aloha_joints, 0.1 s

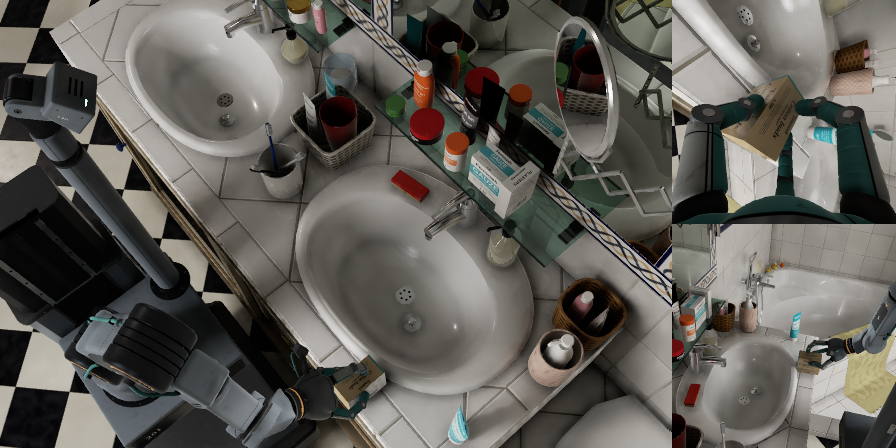R joints -24 30 138 98 56 -125, 387 337 87, 11 80 -59, 87 21 45, 45, tips 0 -34 146, 20 12 143, -28 20 146. Torso joints 460. Camera 696 187 1471, -39 21 -90, 62 78 -9
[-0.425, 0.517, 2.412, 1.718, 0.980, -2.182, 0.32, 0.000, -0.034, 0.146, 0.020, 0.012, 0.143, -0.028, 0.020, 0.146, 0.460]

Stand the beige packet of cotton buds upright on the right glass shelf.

[-0.425, 0.517, 2.412, 1.717, 0.980, -2.181, 0.21, 0.000, -0.025, 0.144, 0.019, 0.011, 0.143, -0.020, 0.009, 0.143, 0.460]
